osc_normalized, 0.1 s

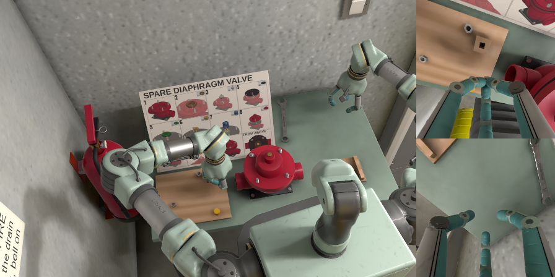R 581 -381 109, 5 10 -99, 98 18 7, 47, tips 0 -31 147, 27 16 146, -27 16 147. L 446 122 87, 0 0 -100, 60 -80 0, 2, tips 0 9 146, 7 -4 146, -9 -4 146. Camera -220 238 1307, 57 -9 -82, -29 -95 -10

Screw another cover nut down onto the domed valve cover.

[0.000, 0.000, 0.000, 0.000, 0.000, 0.000, 0.34, 0.000, 0.000, 0.000, 0.000, 0.000, 0.000, 0.000, 0.000, 0.000, 0.003, -0.016, 0.145, 0.000, 0.000, 0.000, 1.00, 0.000, 0.000, 0.000, 0.000, 0.000, 0.000, 0.000, 0.000, 0.000]
